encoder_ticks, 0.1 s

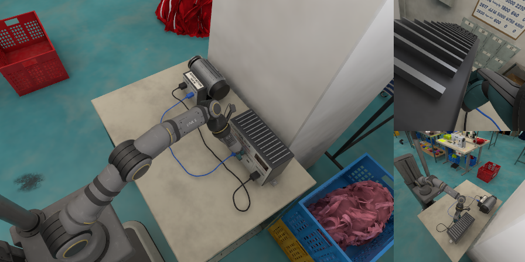R joints -6 53 7 55 -48 72 127, 647 -24 56, 32 -2 -95, -8 -100 0, 10, tips 6 29 103, 18 51 105, 3 53 105. Torso joints 494. Base. Camera 231 -312 925, 33 43 -84, 82 -57 3
1980,2656,2123,2675,1498,2869,3489,10,6,29,103,18,51,105,3,53,105,494,0,0,2048

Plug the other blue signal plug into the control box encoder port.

1985,2636,2123,2711,1490,2837,3483,0,17,58,88,16,29,95,4,41,100,494,0,0,2048
